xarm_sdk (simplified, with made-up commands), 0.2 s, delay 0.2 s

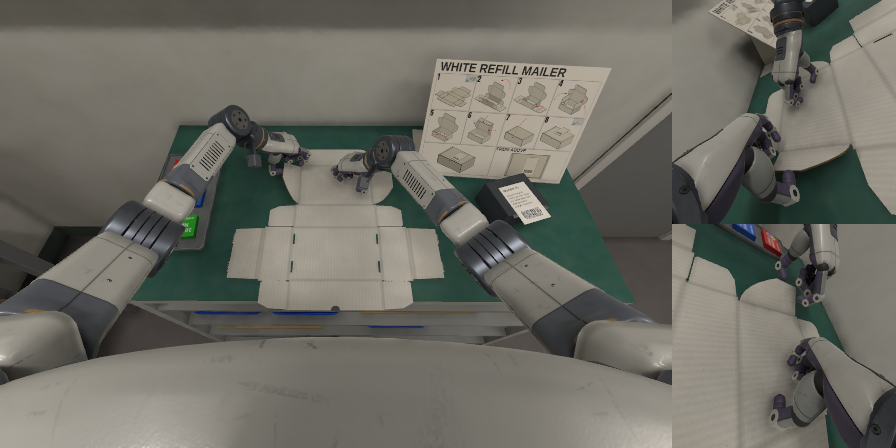R 641 -38 799, 0 0 -100, 57 82 0, 30, tips 15 16 107, 16 78 107, 6 44 74, -10 41 66, -21 39 60. L 667 129 844, 3 -4 -100, -42 91 -5, 30, tips 16 -16 107, 16 -78 107, 6 -44 74, -10 -40 66, -21 -39 59. Base. Head 0 60. Camera 113 1 1486, 50 0 -86, 0 -100 0
right.set_servo_cartesian([640.8, -38.4, 799.2, -179.9, 0.2, 145.2])
right.set_gripper_position(266)
right.move_thumb(15.4, 15.9, 106.8)
right.move_index(16.0, 78.4, 107.2)
right.move_middle(6.0, 43.6, 73.8)
right.move_ring(-10.1, 40.5, 65.9)
right.move_little(-21.5, 39.2, 59.9)
left.set_servo_cartesian([667.1, 129.1, 844.2, -177.0, 0.3, -155.3])
left.set_gripper_position(264)
left.move_thumb(15.8, -16.1, 106.8)
left.move_index(15.9, -78.1, 107.2)
left.move_middle(6.0, -43.6, 74.4)
left.move_ring(-9.9, -39.9, 65.9)
left.move_little(-21.4, -38.9, 59.3)
base.move(0.0, 0.0, 0.0)
head.move(0.1, 59.9)

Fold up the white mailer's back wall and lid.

right.set_servo_cartesian([601.2, -36.6, 824.2, -182.0, 0.2, 139.4])
right.set_gripper_position(270)
right.move_thumb(16.0, 16.0, 107.3)
right.move_index(16.0, 79.3, 107.3)
right.move_middle(5.9, 43.6, 73.7)
right.move_ring(-10.1, 40.6, 65.3)
right.move_little(-21.2, 39.3, 60.0)
left.set_servo_cartesian([650.8, 180.0, 847.1, -174.6, 0.1, -154.7])
left.set_gripper_position(246)
left.move_thumb(17.2, -16.7, 106.3)
left.move_middle(6.1, -43.7, 73.9)
left.move_ring(-10.0, -40.1, 65.8)
left.move_little(-21.4, -38.9, 59.7)
base.move(0.0, -0.2, 0.0)
